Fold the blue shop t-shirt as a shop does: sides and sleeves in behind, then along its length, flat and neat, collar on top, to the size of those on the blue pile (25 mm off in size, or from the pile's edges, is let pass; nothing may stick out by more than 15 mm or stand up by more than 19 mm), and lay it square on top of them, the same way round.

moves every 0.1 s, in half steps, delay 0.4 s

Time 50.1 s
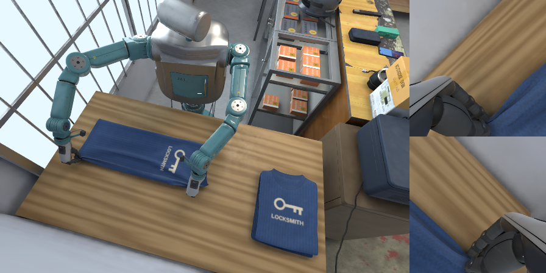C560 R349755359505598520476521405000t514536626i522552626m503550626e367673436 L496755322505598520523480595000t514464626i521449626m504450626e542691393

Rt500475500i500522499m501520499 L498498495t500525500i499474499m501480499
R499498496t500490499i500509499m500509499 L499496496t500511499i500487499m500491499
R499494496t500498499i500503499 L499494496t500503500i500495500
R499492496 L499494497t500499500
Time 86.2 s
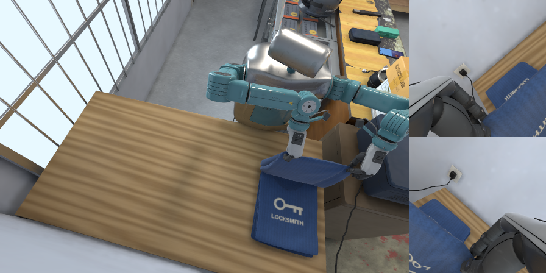C560 R586683334507600506476508403002t520531625i522550625m505546625e518636377 L642683320496599509524492597001t513467624i521451625m503450626e711658371

R490536462 L490534462494500500500
R492536463496500501500 L490534462494500500500
R492534463493500502500 L490534464495500502500
R491532465 L491534465495500502500
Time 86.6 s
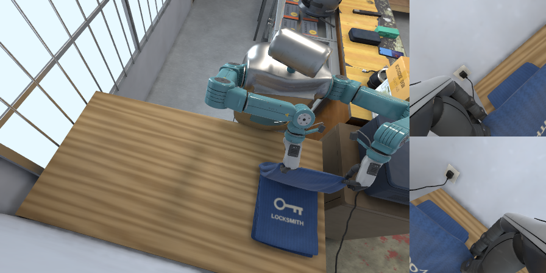C560 R584690325506600502476504403002t520531625i522550625m505546625e518641374 L640690312495600506524496597001t513467624i521451625m503450626e710661368

R491532467495500502500e503514492 L493534468496500501500e491508490
R491532467495500502500e503514492 L493532468496500501500
R493530468496500501500e503514492 L493528468494500500500
R494530470496500501500e503518491 L492530469
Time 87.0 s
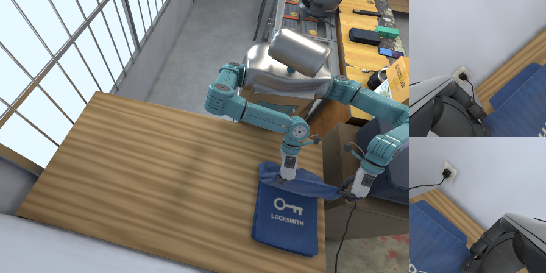C560 R582698317505600499476500403002t520531625i522550625m505546625e518645371 L638698304495600502524499597001t513467624i521451625m503450626e707664365

R493528472 L491528471496500501500
R493526472497500501500 L493526474496500501500
R494524476497500503500 L496522477
R495522479495500502500 L495522479496500501500m503515491
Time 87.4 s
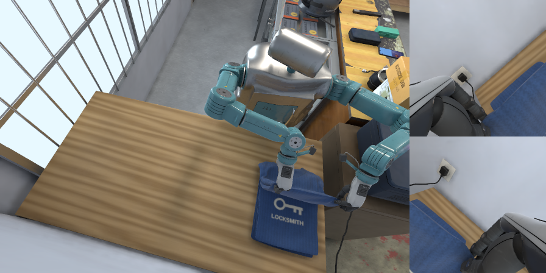C560 R580705310504600496476497403002t520531625i522550626m505546625e519649369 L636704296495600498524503597001t513467624i521451625m503450626e705666362

R494518481 L495520479
R495516483 L496516482
R497514486497500501500 L497514486498500499500m503515491
R498512489 L497510490
